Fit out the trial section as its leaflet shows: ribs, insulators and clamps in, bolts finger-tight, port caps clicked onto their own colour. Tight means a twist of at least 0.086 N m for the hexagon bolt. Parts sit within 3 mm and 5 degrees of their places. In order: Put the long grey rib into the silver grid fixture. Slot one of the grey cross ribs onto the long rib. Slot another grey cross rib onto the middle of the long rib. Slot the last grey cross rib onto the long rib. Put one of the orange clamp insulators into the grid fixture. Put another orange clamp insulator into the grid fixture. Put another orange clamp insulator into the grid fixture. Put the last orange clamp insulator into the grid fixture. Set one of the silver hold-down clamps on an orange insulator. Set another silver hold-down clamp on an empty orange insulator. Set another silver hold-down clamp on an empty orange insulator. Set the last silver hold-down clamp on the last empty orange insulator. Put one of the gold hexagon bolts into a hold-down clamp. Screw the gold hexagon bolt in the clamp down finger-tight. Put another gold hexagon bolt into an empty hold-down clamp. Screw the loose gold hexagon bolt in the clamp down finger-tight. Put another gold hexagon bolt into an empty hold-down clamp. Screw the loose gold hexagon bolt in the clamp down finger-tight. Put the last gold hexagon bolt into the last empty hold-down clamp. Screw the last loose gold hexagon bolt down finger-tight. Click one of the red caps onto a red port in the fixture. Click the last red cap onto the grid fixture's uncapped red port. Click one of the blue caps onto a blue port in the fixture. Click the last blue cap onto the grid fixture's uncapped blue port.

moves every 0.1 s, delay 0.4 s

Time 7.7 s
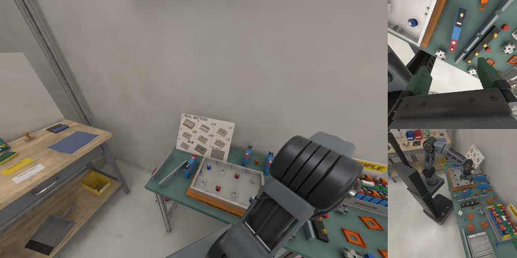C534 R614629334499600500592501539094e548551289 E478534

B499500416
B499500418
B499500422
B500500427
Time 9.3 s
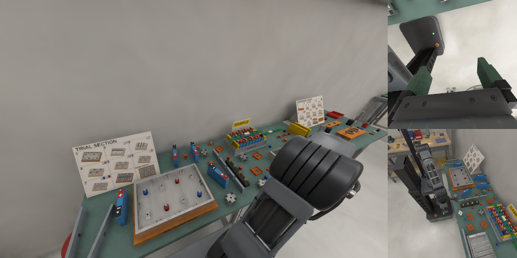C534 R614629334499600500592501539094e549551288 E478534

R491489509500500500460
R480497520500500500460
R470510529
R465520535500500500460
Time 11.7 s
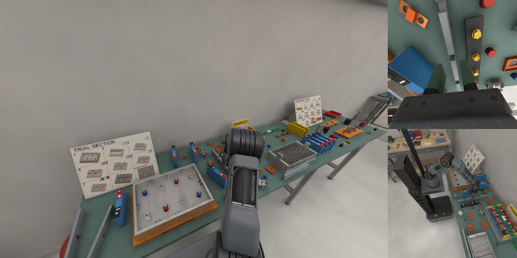C534 R550671396500600500592500540032e537571328 E478534

R500508501
R501516502
R501522502
R500523500
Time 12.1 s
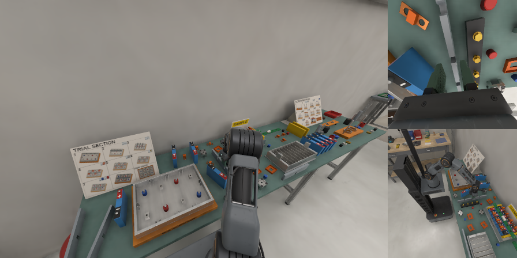C534 R550672396500600500592500540032e537572329 E478534

R500519500500501500500
R500514500
R500508500
hold
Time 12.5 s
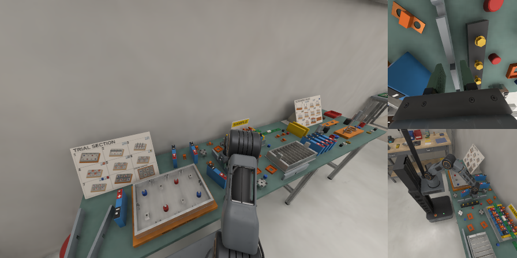C534 R550678397500600500592500540032e537575331 E478534

hold
R500499500500500500468
hold
hold
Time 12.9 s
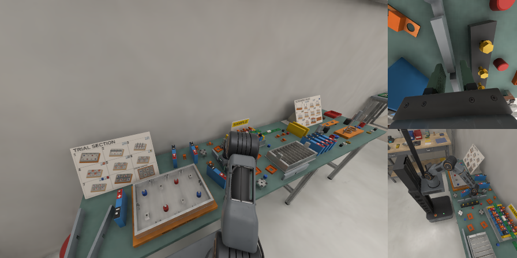C534 R550684397500600500592500539032e538578334 E478534

hold
hold
hold
hold
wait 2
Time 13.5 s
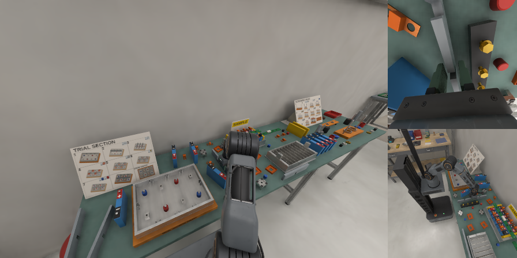C534 R550684397500600500592500539022e538578334 E478534

R500500500500500500500
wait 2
R500489500
R500476500
R500459501
R499447500
R498441499500501500500
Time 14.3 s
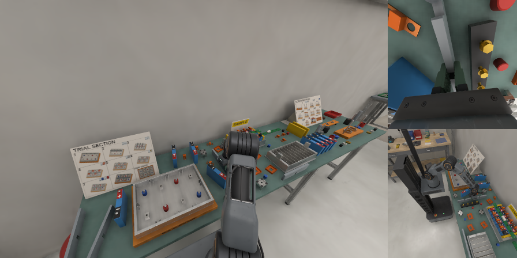C534 R550684397500600500592500539012e538578334 E478534

R494442496500503500500
R480453489500510500500
R465466481501518500500
R455482475501523500500
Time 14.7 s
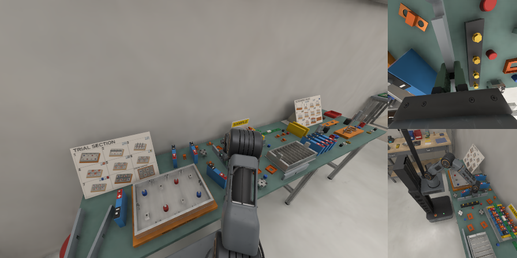C534 R550669397500600500592500539012e537571328 E478534

R451492472500525501500
R449497471499526501500
R449498471500526501500
R449499471500526500500
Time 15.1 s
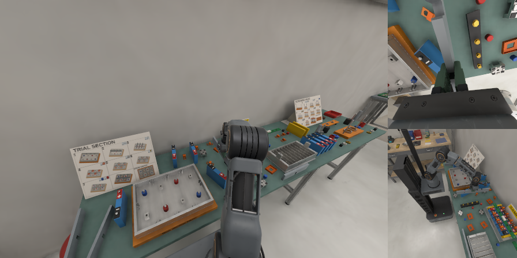C534 R542650392500600500597500525012e532561317 E478534

R449499472500526501500
R449499472500526501500
R449498471500526501500
R448498471500526501500
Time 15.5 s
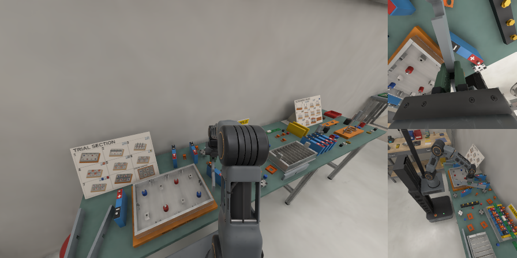C534 R521648380500600500599500487012e524554307 E478534

R448499471500526501500
R449500471499526500500
R450501472499525501500
R451507473500525501500
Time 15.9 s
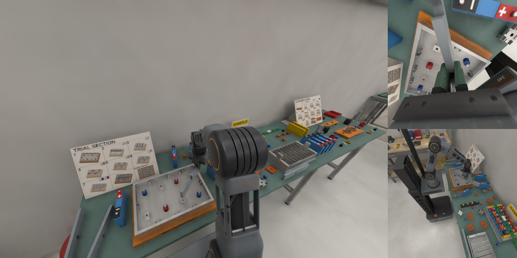C534 R501648368500600501587500450012e518551299 E478534

R455515475500523501500
R468523483500515500500
R483527491500508501500
R494525497
